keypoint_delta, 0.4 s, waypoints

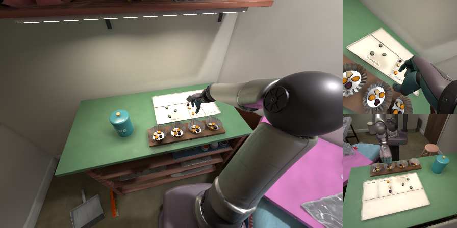R 140 545 537, 0 100 0, -27 0 96, 24, tips 15 19 124, 15 74 125, 7 43 74, -10 40 66, -21 39 59. Base. Camera 691, 0 74 67, 100 0 0

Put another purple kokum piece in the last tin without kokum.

done
